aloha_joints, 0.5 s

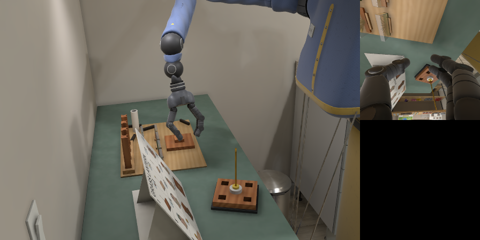R joints 99 38 -119 116 -51 8 -25, 620 -85 161, -14 31 -94, -98 -21 8, 48, tips 0 -36 176, 15 35 178, -15 34 178. Torso joints 880. Base. Camera 707 1293 850, -4 -91 -41, -100 7 -6
[1.722, 0.670, -2.068, 2.031, -0.890, 0.146, -0.438, 0.32, 0.000, -0.036, 0.176, 0.015, 0.035, 0.178, -0.015, 0.034, 0.178, 0.880, 0.000, 0.000, 0.000]

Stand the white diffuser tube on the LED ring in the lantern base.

[1.803, 0.733, -2.159, 1.893, -0.982, 0.184, -0.642, 0.32, 0.000, -0.037, 0.176, 0.015, 0.035, 0.178, -0.015, 0.035, 0.178, 0.880, 0.000, 0.000, 0.000]
